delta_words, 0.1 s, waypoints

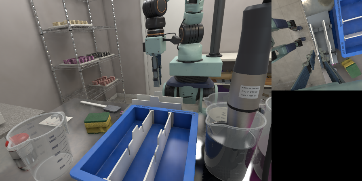R 76 198 581, 0 100 1, -39 1 -92, 15. Base. Camera 334, -3 37 93, 100 9 0

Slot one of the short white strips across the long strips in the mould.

R right 1 down 16 near 2 tipaway 0 B499500500
